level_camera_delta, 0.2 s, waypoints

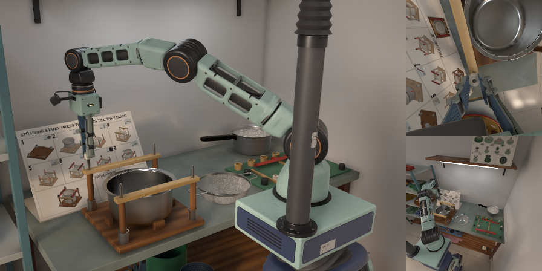R -354 473 1270, 0 100 0, 60 0 -80, 21. Base. Camera 1551, 0 32 95, 100 -1 0

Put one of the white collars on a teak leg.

R499510500500500501479 B500501500
